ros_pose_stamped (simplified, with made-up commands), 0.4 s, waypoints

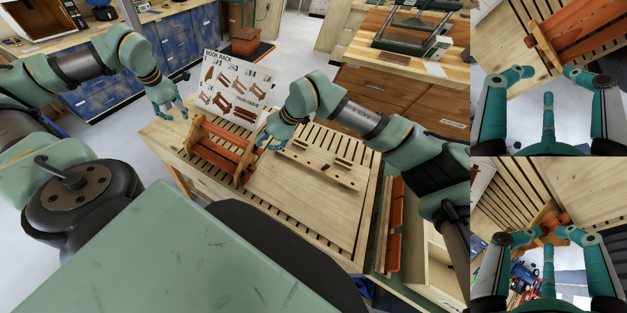R 455 169 183, 4 32 -95, -90 -41 -17, 25, tips 0 -21 147, 18 10 147, -18 10 146. L 358 490 231, 27 0 -96, 1 -100 0, 50, tips 0 33 147, 29 -16 147, -28 -16 147. Base. Camera 86 46 613, 48 33 -81, 57 -82 0
right_pose: {position: {x: 0.4547, y: 0.1688, z: 0.1829}, orientation: {x: -0.836, y: 0.523, z: 0.070, w: 0.148}}
right_gripper: {position: 0.0255}
right_thumb: {thumb_x: 0.0000, thumb_y: -0.0212, thumb_z: 0.1466}
right_index: {index_x: 0.0179, index_y: 0.0104, index_z: 0.1467}
right_middle: {middle_x: -0.0175, middle_y: 0.0103, middle_z: 0.1462}
left_pose: {position: {x: 0.3582, y: 0.4897, z: 0.2305}, orientation: {x: 0.991, y: 0.007, z: 0.137, w: 0.001}}
left_gripper: {position: 0.0498}
left_thumb: {thumb_x: 0.0000, thumb_y: 0.0332, thumb_z: 0.1469}
left_index: {index_x: 0.0286, index_y: -0.0162, index_z: 0.1469}
left_middle: {middle_x: -0.0282, middle_y: -0.0164, middle_z: 0.1470}
base: {forward: 0.0000, left: 0.0000, turn_left: 0.000}

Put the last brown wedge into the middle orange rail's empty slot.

right_pose: {position: {x: 0.5180, y: 0.0605, z: 0.2043}, orientation: {x: -0.676, y: 0.704, z: 0.151, w: 0.154}}
right_gripper: {position: 0.0266}
right_thumb: {thumb_x: 0.0000, thumb_y: -0.0218, thumb_z: 0.1466}
right_index: {index_x: 0.0187, index_y: 0.0111, index_z: 0.1469}
right_middle: {middle_x: -0.0182, middle_y: 0.0109, middle_z: 0.1463}
left_pose: {position: {x: 0.3584, y: 0.4891, z: 0.2307}, orientation: {x: 0.991, y: 0.006, z: 0.137, w: 0.001}}
left_gripper: {position: 0.0494}
left_thumb: {thumb_x: 0.0000, thumb_y: 0.0333, thumb_z: 0.1469}
left_index: {index_x: 0.0287, index_y: -0.0163, index_z: 0.1468}
left_middle: {middle_x: -0.0282, middle_y: -0.0165, middle_z: 0.1470}
base: {forward: 0.0001, left: 0.0001, turn_left: 0.000}
